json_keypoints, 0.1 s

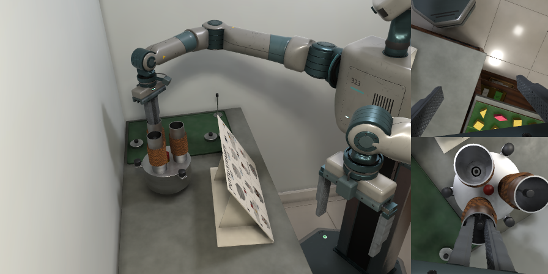R 584 -584 267, 0 0 -100, 94 34 0, 18. L 548 250 399, 0 0 -100, 0 100 0, 128. Base. Camera 1088 548 1050, -44 -69 -58, -82 57 -5
{"right": {"points": [584.1, -584.1, 387.3, 566.2, -590.1, 267.2, 602.5, -577.1, 267.4]}, "left": {"points": [548.0, 249.9, 518.6, 547.6, 323.9, 398.7, 547.7, 175.9, 398.5]}, "base": [0.0, 0.0, 0.000]}

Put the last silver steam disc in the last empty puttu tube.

{"right": {"points": [579.1, -586.2, 413.2, 561.2, -592.1, 293.1, 597.5, -579.3, 293.2]}, "left": {"points": [547.8, 250.0, 518.6, 547.6, 324.2, 398.7, 547.6, 176.2, 398.5]}}
